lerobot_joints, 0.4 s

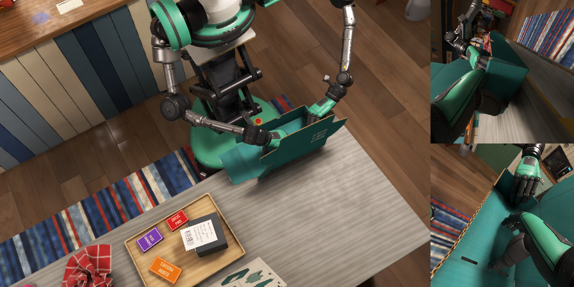R joints 43 22 -39 85 66 -75 -49, 503 -40 876, 7 1 -100, 14 99 2, 92, tips 15 -6 124, 21 99 125, 3 102 125, -12 99 122, -28 99 105. L joints 80 55 -103 90 -32 31 59, 520 128 883, 49 -29 -82, 22 95 -21, 7, tips 16 -36 123, 21 -58 125, 4 -58 125, -12 -62 121, -27 -60 110. Torso joints 290. Base. Camera 1086 -487 2395, -43 15 -89, 49 87 -9
{"right_j1.pos": 43.2, "right_j2.pos": 22.3, "right_j3.pos": -39.4, "right_j4.pos": 84.8, "right_j5.pos": 65.8, "right_j6.pos": -75.1, "right_j7.pos": -49.1, "right_grip.pos": 95, "right_thumb_x.pos": 14.7, "right_thumb_y.pos": -5.9, "right_thumb_z.pos": 124.3, "right_index_x.pos": 21.2, "right_index_y.pos": 99.3, "right_index_z.pos": 125.3, "right_middle_x.pos": 2.7, "right_middle_y.pos": 102.0, "right_middle_z.pos": 125.5, "right_ring_x.pos": -12.5, "right_ring_y.pos": 99.5, "right_ring_z.pos": 122.0, "right_little_x.pos": -28.0, "right_little_y.pos": 99.3, "right_little_z.pos": 105.1, "left_j1.pos": 80.5, "left_j2.pos": 54.6, "left_j3.pos": -102.5, "left_j4.pos": 89.7, "left_j5.pos": -32.2, "left_j6.pos": 31.3, "left_j7.pos": 58.6, "left_grip.pos": 7, "left_thumb_x.pos": 15.7, "left_thumb_y.pos": -36.1, "left_thumb_z.pos": 123.5, "left_index_x.pos": 21.0, "left_index_y.pos": -58.2, "left_index_z.pos": 124.8, "left_middle_x.pos": 3.6, "left_middle_y.pos": -58.4, "left_middle_z.pos": 124.8, "left_ring_x.pos": -12.4, "left_ring_y.pos": -61.9, "left_ring_z.pos": 121.1, "left_little_x.pos": -27.2, "left_little_y.pos": -60.0, "left_little_z.pos": 109.6, "t1.pos": 290.4, "forward.pos": 0.0, "left.pos": 0.0, "turn_left.pos": 0.0}

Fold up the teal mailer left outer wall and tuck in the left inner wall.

{"right_j1.pos": 42.9, "right_j2.pos": 21.9, "right_j3.pos": -39.6, "right_j4.pos": 83.1, "right_j5.pos": 65.9, "right_j6.pos": -74.8, "right_j7.pos": -50.0, "right_grip.pos": 80, "right_thumb_x.pos": 17.1, "right_thumb_y.pos": -3.2, "right_thumb_z.pos": 125.0, "right_index_x.pos": 21.2, "right_index_y.pos": 99.2, "right_index_z.pos": 125.3, "right_middle_x.pos": 4.7, "right_middle_y.pos": 98.1, "right_middle_z.pos": 125.4, "right_ring_x.pos": -12.4, "right_ring_y.pos": 99.3, "right_ring_z.pos": 121.9, "right_little_x.pos": -27.9, "right_little_y.pos": 99.2, "right_little_z.pos": 105.1, "left_j1.pos": 78.1, "left_j2.pos": 53.0, "left_j3.pos": -101.6, "left_j4.pos": 87.0, "left_j5.pos": -31.1, "left_j6.pos": 31.8, "left_j7.pos": 56.2, "left_grip.pos": 1, "left_thumb_x.pos": 15.7, "left_thumb_y.pos": -41.1, "left_thumb_z.pos": 122.5, "left_index_x.pos": 21.0, "left_index_y.pos": -57.2, "left_index_z.pos": 124.8, "left_middle_x.pos": 4.1, "left_middle_y.pos": -57.4, "left_middle_z.pos": 124.9, "left_ring_x.pos": -12.4, "left_ring_y.pos": -61.9, "left_ring_z.pos": 121.1, "left_little_x.pos": -26.7, "left_little_y.pos": -59.1, "left_little_z.pos": 109.4, "t1.pos": 289.2, "forward.pos": 0.0, "left.pos": 0.0, "turn_left.pos": 0.0}
